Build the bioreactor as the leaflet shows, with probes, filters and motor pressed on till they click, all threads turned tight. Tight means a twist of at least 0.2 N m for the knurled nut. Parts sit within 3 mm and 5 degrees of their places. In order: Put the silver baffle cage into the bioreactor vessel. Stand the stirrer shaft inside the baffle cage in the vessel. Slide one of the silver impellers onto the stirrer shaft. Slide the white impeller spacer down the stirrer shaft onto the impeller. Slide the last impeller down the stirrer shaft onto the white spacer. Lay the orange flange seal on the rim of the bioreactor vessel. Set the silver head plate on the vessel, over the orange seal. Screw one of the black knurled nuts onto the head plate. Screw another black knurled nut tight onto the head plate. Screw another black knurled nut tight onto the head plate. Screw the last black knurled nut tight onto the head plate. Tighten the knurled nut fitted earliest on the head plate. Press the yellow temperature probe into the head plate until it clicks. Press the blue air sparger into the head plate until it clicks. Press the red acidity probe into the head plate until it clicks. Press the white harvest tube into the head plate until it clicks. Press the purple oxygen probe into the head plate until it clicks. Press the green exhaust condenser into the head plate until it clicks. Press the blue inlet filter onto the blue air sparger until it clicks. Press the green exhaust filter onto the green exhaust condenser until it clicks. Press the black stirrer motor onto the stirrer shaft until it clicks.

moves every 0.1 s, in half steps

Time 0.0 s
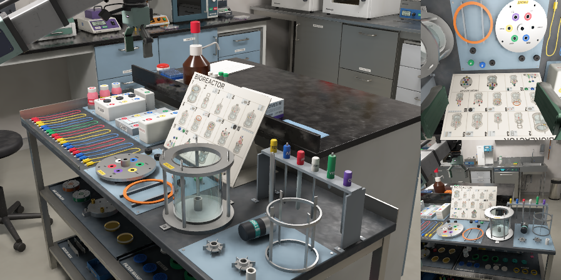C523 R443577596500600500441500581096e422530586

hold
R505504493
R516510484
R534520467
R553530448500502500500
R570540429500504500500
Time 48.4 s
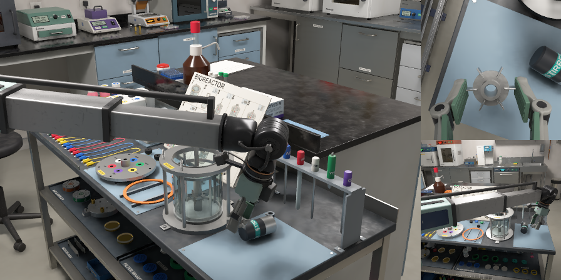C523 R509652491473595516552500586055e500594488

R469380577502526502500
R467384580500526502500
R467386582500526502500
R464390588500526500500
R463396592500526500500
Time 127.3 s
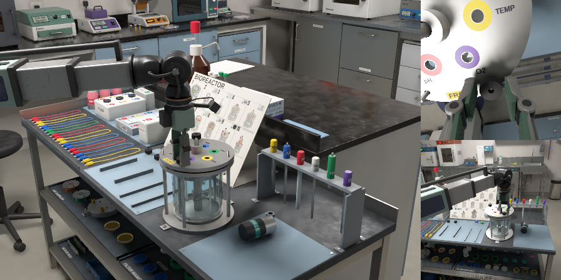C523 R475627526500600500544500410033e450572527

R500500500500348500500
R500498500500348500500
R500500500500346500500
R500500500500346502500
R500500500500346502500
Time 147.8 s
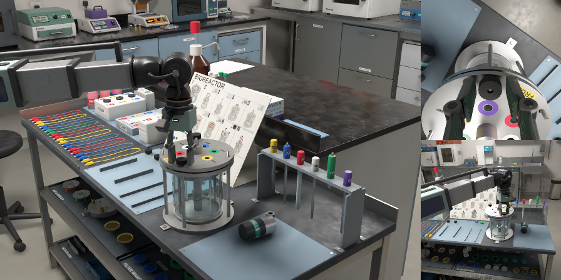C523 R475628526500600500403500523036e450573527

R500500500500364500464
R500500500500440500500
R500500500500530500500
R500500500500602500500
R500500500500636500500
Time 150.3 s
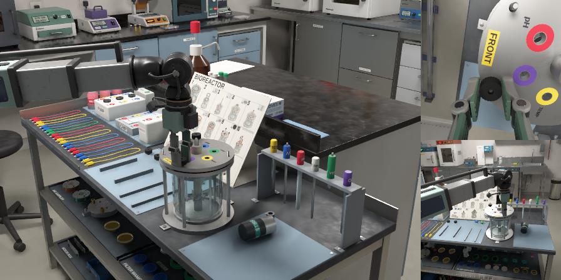C523 R475628526500600500564500577024e450573527

hold
hold
hold
R502500498500522498500
R502500498500538498500
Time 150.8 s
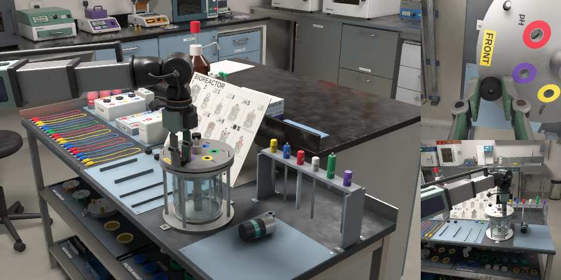C523 R475628526500600500567500574024e450573527

R502500498500538498500
hold
hold
hold
hold
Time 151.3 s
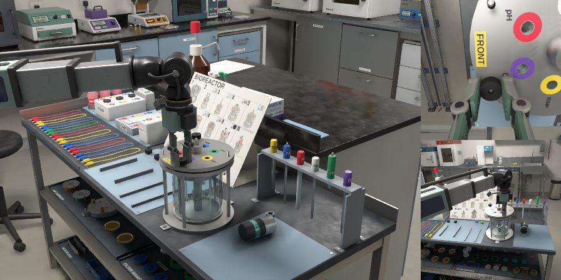C523 R475628526500600500579500562024e450573527

R502500498500502500516
hold
hold
hold
hold
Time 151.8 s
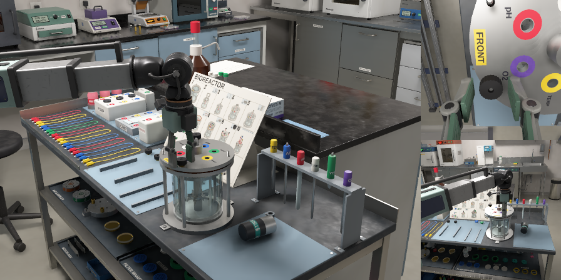C523 R475628526500600500579500561040e450573526

hold
R500484502
R499466504
R496440517500494500500
R491428536500484500500
R484434569500466500500
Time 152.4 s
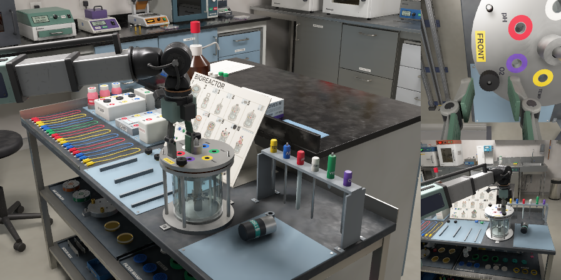C523 R475621528500600500578500563040e450567528

R474452601500448500500
R468480626500436500500
R465504636500432500500
R466522638500430500500
R468534638500430500500
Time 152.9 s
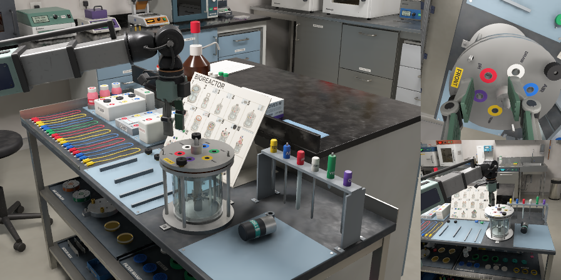C523 R470616548500600500551500586040e444563548

R467542636500430500500
R467546634500430500500
R467552632502430500500
R466556630502430502506
R468560630502430502500
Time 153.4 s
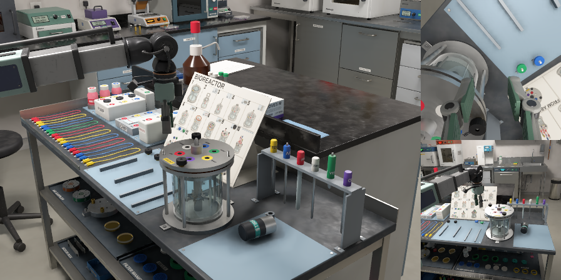C523 R463625578501600500500500600041e438571571

R468562628500430502500
R470564628500432500500
R470568626500432500500
R470570624502430500500
R470572624502430500500
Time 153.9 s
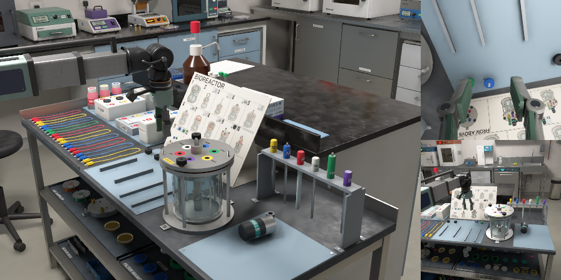C523 R457639603500600499454501589046e434582592

R469574622502430500500
R469576622500430500500
R471578619500430500500
R472580615500432500500
R475580605502442500500
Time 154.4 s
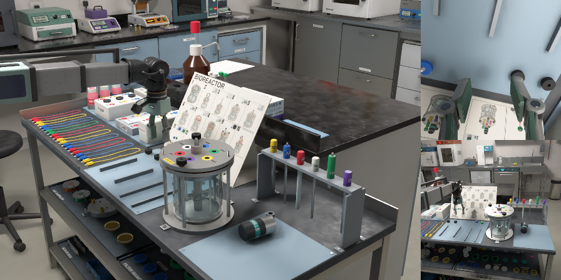C523 R451652625500600499420501560046e430595614

R479576588502454500500
R483564565502472500500
R488550544
R493530523
hold
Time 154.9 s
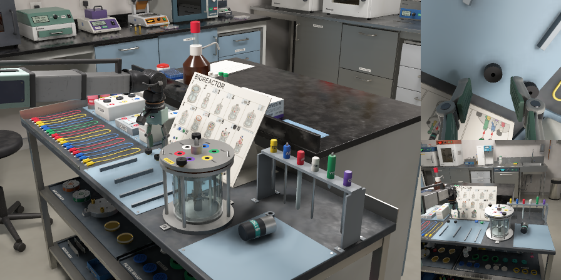C523 R447666640501600500408500538046e428606625

R499504504
hold
hold
hold
R500510500
R500520498498500502500
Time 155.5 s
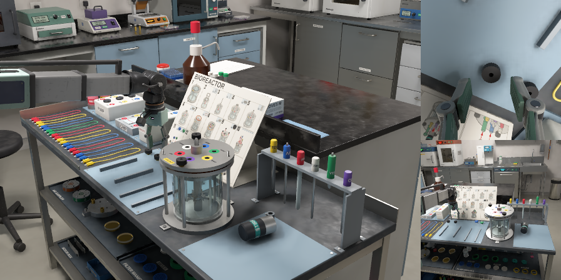C523 R447667641501600500408500538046e427606625

R500534498
R500542498
R498542498
R498536498
hold
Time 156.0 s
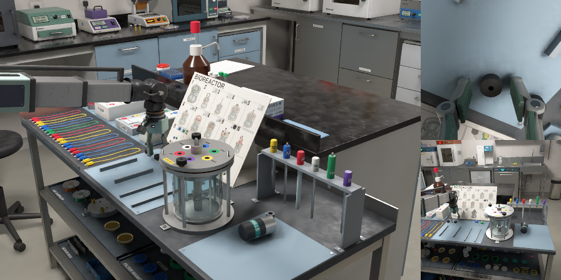C523 R447675640500600500408500538046e428613625

hold
R500504500
R500502500500500500460
R500500500500500500460
R500500500500500500460
